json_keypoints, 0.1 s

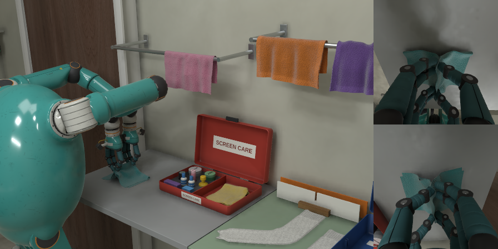R 355 5 64, 3 2 -100, 3 100 2, 0, tips 0 -10 146, 12 6 146, -12 4 148. L 438 1 64, -2 1 -100, -3 -100 -1, 0, tips 0 12 145, 12 -4 146, -12 -4 147. Base. Camera -823 -1491 846, 70 64 -31, 67 -74 -4
{"right": {"points": [350.7, 3.5, 184.3, 354.4, -4.7, 64.3, 355.0, 15.3, 64.6], "thumb": [0.0, -9.9, 145.8], "index": [11.5, 5.6, 146.3], "middle": [-11.5, 4.2, 147.7]}, "left": {"points": [440.4, -0.3, 184.4, 437.4, -9.3, 64.4, 438.0, 10.7, 64.5], "thumb": [0.0, 11.8, 144.8], "index": [11.5, -3.9, 146.4], "middle": [-11.5, -4.3, 147.0]}, "base": [0.0, 0.0, 0.000]}

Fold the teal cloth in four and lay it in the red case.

{"right": {"points": [349.0, 3.4, 201.3, 352.5, -5.2, 81.3, 353.0, 14.8, 81.5], "thumb": [0.0, 14.2, 133.0], "index": [11.5, -10.9, 137.9], "middle": [-11.5, -16.3, 137.4]}, "left": {"points": [442.3, 0.2, 202.4, 438.4, -9.2, 82.4, 438.8, 11.0, 82.5], "thumb": [0.0, -10.0, 133.5], "index": [11.5, 11.4, 138.1], "middle": [-11.5, 14.2, 137.3]}, "base": [0.0, -0.1, 0.000]}
